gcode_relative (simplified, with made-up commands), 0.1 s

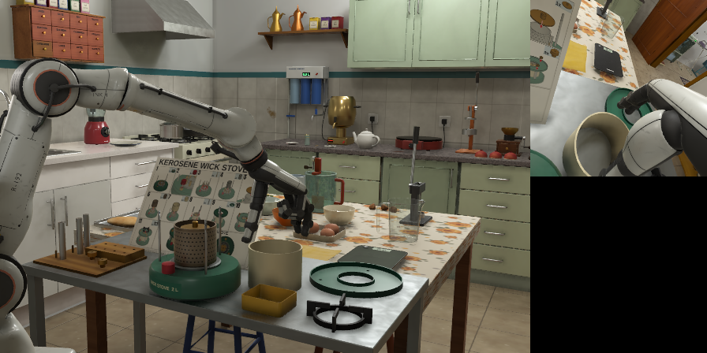R 496 -486 137, 1 1 -100, 63 -78 -1, 136, tips 21 -16 175, 34 148 177, 9 149 178, -14 57 94, -31 55 84. Base. Camera -844 -562 483, 99 8 -15, 8 -100 1

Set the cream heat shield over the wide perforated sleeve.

G4 P0
